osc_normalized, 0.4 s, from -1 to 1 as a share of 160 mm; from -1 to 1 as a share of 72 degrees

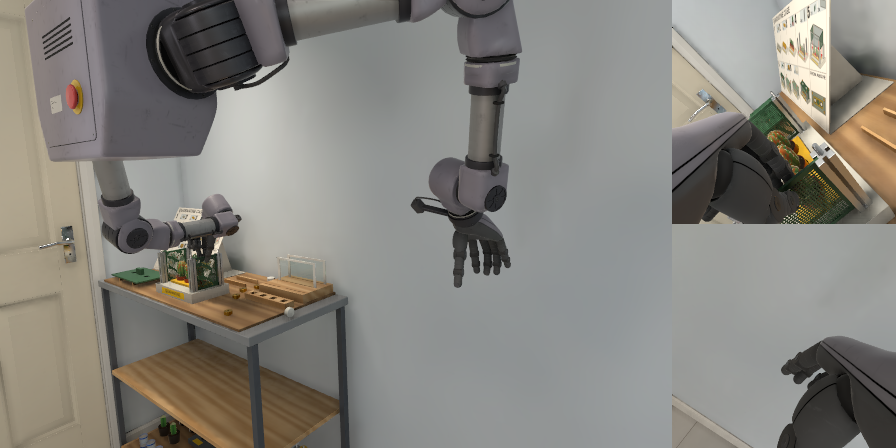R 487 -386 218, 0 0 -100, 100 0 0, 96, tips 15 -12 123, 26 105 124, 5 106 125, -16 106 122, -40 102 103. L 457 539 149, 1 14 -99, -8 -99 -14, 1, tips 15 -38 124, 21 -55 126, 5 -54 125, -12 -43 56, -28 -40 52. Base. Camera -321 -731 453, 75 65 -14, 65 -76 -4

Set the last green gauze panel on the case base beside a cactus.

[0.000, 0.000, 0.000, 0.000, 0.000, 0.000, -1.00, 0.000, 0.000, 0.000, 0.000, 0.000, 0.000, 0.000, 0.000, 0.000, 0.000, 0.000, 0.000, 0.000, 0.000, 0.000, 0.000, 0.000, 0.000, 0.000, 0.000, 0.000, 0.67, 0.000, 0.053, 0.004, 0.007, -0.043, -0.002, 0.000, -0.059, 0.000, -0.001, 0.017, 0.042, -0.001, 0.007, 0.029, 0.000, 0.000, 0.000]
